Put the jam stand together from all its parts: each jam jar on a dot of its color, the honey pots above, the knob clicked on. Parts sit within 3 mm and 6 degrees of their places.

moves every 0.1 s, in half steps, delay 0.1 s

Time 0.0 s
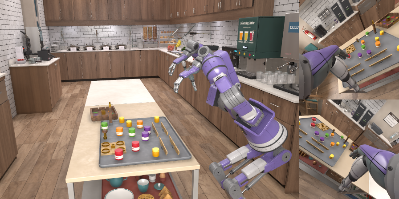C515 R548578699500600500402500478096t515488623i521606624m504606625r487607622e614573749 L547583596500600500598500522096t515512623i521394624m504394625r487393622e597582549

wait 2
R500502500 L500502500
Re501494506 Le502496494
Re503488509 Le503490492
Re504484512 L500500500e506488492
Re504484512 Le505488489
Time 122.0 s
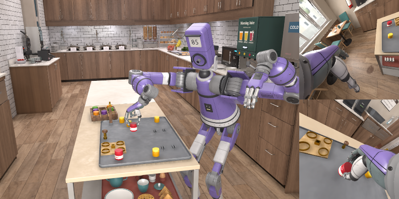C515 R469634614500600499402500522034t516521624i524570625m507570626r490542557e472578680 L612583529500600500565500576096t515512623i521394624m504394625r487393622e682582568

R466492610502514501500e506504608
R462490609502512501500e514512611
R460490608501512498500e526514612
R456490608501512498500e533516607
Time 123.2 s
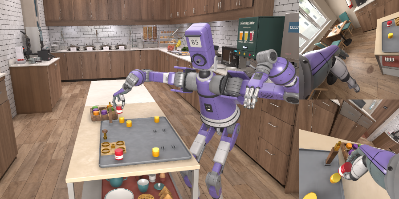C515 R439628676500600500411501546033t516522624i524570625m506570626r490542556e493587735 L613583529500600500565500576096t515512623i521394624m504394625r487393622e682582568

R437498585502514501500e521514519
R449510567502510501500e515510513
R465520548
R481526524
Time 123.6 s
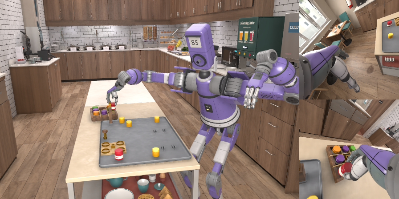C515 R427630694501600500415501553033t516522624i524570625m506570626r490542556e496589738 L612583529500600500565500576096t515512623i521394624m504394625r487393622e682582568

R494524508
R500516500
R501508498
hold
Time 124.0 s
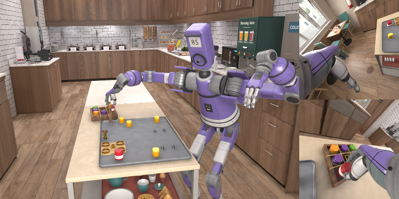C515 R426634695500600500415500553033t516522624i524570625m506570626r490542556e497589739 L612583529500600500565500576096t515512623i521394624m504394625r487393622e682582568

hold
hold
R500508500499500502500
R500518500
R499530502
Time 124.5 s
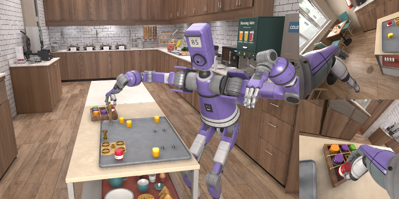C515 R426636695500600500415500553033t516522624i524570625m506570626r490542556e497589739 L612583529500600500565500576096t515512623i521394624m504394625r487393622e682582568

R500538500
R500534500
R500522500t500516496i499492498m500492497r500501499
R500510500t500505499i500497499m500497499r500501500
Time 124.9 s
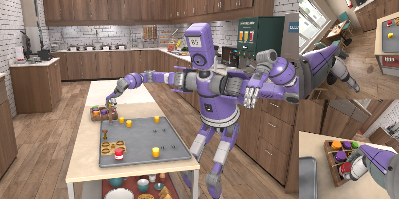C515 R426642695500600500415500553034t516521624i524570625m506570626r490543556e497589739 L612583529500600500565500576096t515512623i521394624m504394625r487393622e682582568

R500506500t500499500i500501500m500501500r500499500
Rt500499500i500502500m500501500r500499501
Rt500499500i500502500m500502500
Rt500498500i500502500m500502500
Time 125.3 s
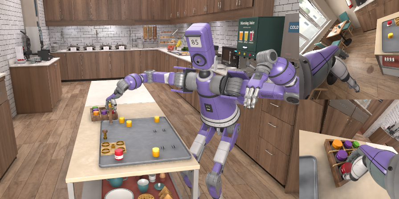C515 R426643695500600500415500553039t515519625i524572625m506572626r490542557e497589739 L612583529500600500565500576096t515512623i521394624m504394625r487393622e682582568

Rt500495500i500506500m500507500r500500501
Rt500494500i500507500m500507500r500499505
Rt500497500r500499505
Rr500499506
Rm500500499r500499505
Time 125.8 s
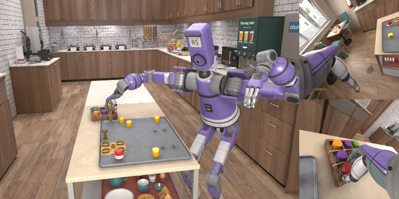C515 R426643695500600500415500553050t515514625i524579625m506579626r490541562e497589739 L612583529500600500565500576096t515512623i521394624m504394625r487393622e682582568

hold
R500498500
R500490500r500500501
R500478500t500499500i500501500m500502500
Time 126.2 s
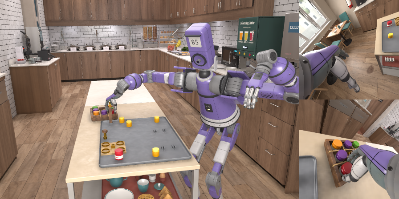C515 R426642695500600500415500553050t515514625i524579625m506579625r490540566e497589739 L612583529500600500565500576096t515512623i521394624m504394625r487393622e682582568

R501456498
R501434496
R501416484
R503404468
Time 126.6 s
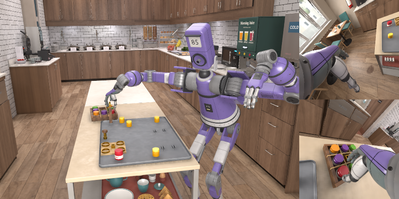C515 R426629693499600500415500553052t515514625i524580625m506581625r490540566e496588738 L612583529500600500565500576096t515512623i521394624m504394625r487393622e682582568

R503416449500492500500
R504440430500482500500
R506472410500474500500
R509494395500470500500
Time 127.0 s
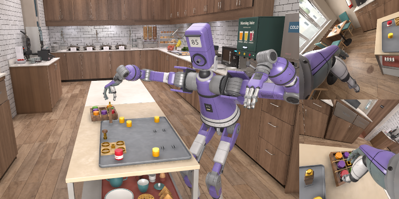C515 R427616676499600500409500541052t515514625i524580625m506581625r490540566e489585731 L613583529500600500565500576096t515512623i521394624m504394625r487393622e682582568

R510506389501470498500
R512510387500472500500
R513512385500474500500e464480439 Le500502500
R513512385498474499500
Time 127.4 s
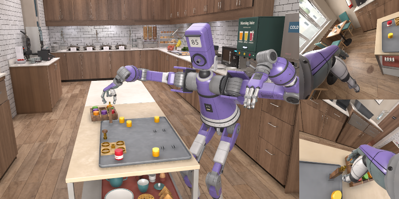C515 R429618656500600500403500524052t515514625i524580625m506581625r490540566e482582720 L612583529500600500565500576096t515512623i521394624m504394625r487393622e682582568

R514510386498472499500
R518514389500472500500
R519512387499472502500
R519510387499474502500e480486426
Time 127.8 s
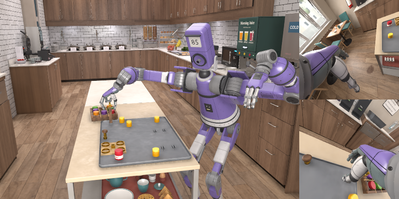C515 R433621632500600500400500504052t515514625i524580625m506581625r490540566e475579704 L612583529500600500565500576096t515512623i521394624m504394625r487393622e682582568

R520510388500474500500e482488423
R521510391500474500500e488488422
R523512388498472499500
R524510390497472501500
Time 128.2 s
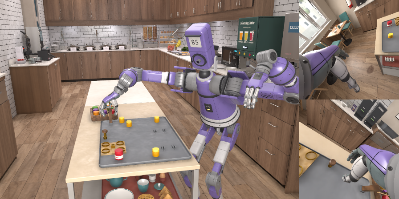C515 R438623605501600500402501482052t515514625i524580625m506581625r490540566e473576687 L612583529500600500565500576096t515512623i521394624m504394625r487393622e682582568

R528512388499472502500
R528512388499474502500
R528510391499474502500e510498415
R530512388498472499500e515502414
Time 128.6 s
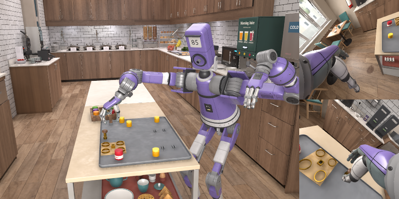C515 R444625582500600500407500463052t515514625i524580625m506581625r490540566e473577669 L612583529500600500565500576096t515512623i521394624m504394625r487393622e682582568

R532512389498472499500e521502413
R532512393499474502500
R533510394499474502500
R534512393499472502500
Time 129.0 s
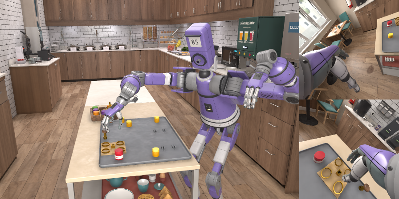C515 R451628559500600501416501445052t515514625i524580625m506581625r490540566e479578650 L612583529500600500564500576096t515512623i521394624m504394625r487393622e682582568

R533514399499470502500
R531516408499470502500
R524526429497480501500
R515532450
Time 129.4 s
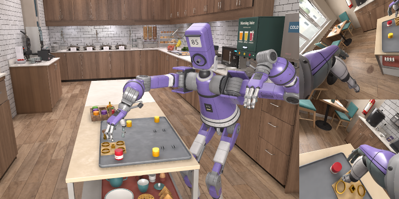C515 R457633541500600500427501432052t515514625i524580625m506581625r490540566e489582633 L613583529500600500565500576096t515512623i521394624m504394625r487393622e682582568

R507532471
R502524489
R497516501
R497508501
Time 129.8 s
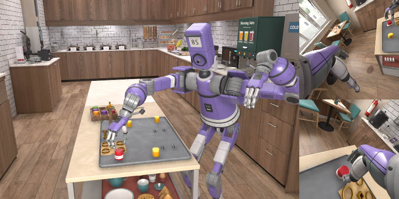C515 R458637539500600500427500432052t515514625i524580625m506581625r490540566e492586630 L612583529500600500565500576096t515512623i521394624m504394625r487393622e682582568

hold
R500502500
hold
hold
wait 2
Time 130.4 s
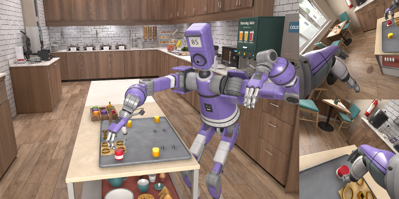C515 R458637539500600500427500432052t515514625i524580625m506581625r490540566e492586630 L612583529500600500565500576096t515512623i521394624m504394625r487393622e682582568

R500506500
R499514502502500501500
R499528502
R500536500t500503500i500497500m500498500e503510495
R500530500t500505500i500495500m500495500
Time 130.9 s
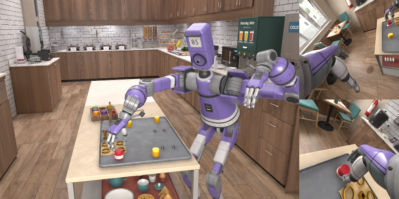C515 R458643539500600500427500432051t515514625i524580625m506580625r490540566e492588629 L612583529500600500565500576096t515512623i521394624m504394625r487393622e682582568

R500518500t500505500i500495500
R500510500t500505500i500495500m500496500
R500504500t500504500i500495500m500496500
Rt500504500i500495500m500496500
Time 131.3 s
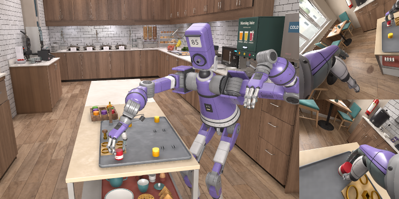C515 R457645539499600500427500432040t515519625i524574625m506575625r490540566e492589629 L612583529500600500565500576096t515512623i521394624m504394625r487393622e682582568

Rt500504500i500495500m500496500
R500498500t500499500i499499500m500496501
R500490500t500501499i499498499m501500500
R499478502t500509498i499495499m500498499r500500499
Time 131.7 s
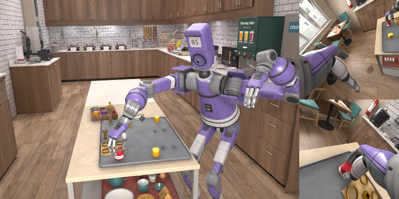C515 R457645539500600500427500432037t515519625i524571626m506571626r490540566e492589629 L612583529500600500565500576096t515512623i521394624m504394625r487393622e682582568

R494456508t501518496i499492498m500495497r500500497
R488440521500502500500t502522495i499489498m500491497
R477440545500506500500r500500497
R465450566501512498500r500500497
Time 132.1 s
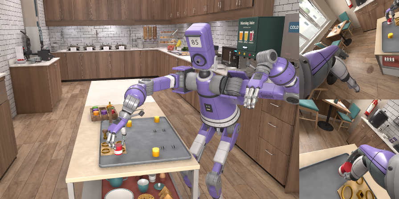C515 R456635542499600500426500433034t515522624i524571625m506571625r490540563e488583635 L613583529500600500565500576096t515512623i521394624m504394625r487393622e682582568

R455470583501520498500e456472569
R450482594500526500500r500500497
R449492600500526500500
R449496600501522498500r500501497
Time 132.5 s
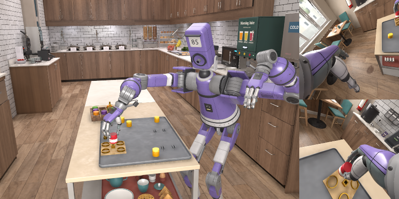C515 R446630560499600500417499445034t515522624i524570626m507571625r490540560e478579651 L612583529500600500565500576096t515512623i521394624m504394625r487393622e682582568

R447496602501522498500
R451494604501522498500e477492584
R455494602500522500500r500501498e482494580
R455494605500524500500e486498580
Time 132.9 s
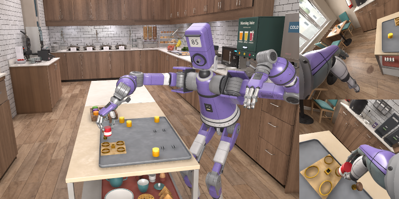C515 R435629584500600500408500461034t515522624i524570626m507571625r490541557e473579668 L612583529500600500565500576096t515512623i521394624m504394625r487393622e682582568

R457494606500524500500e490496578
R457494606503522499500 Le502498501
R461496604503520499500
R462494605500522500500
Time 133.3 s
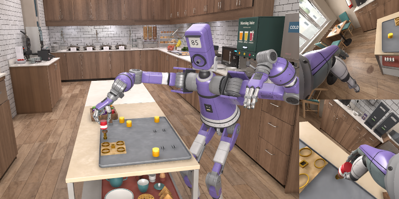C515 R426627606499600500403500476034t515522624i524570626m507571625r490542556e472578685 L612583529500600500565500576096t515512623i521394624m504394625r487393622e682582568

R465498609500524500500
R466494607500522500500
R470494605501522498500
R470494608501522498500
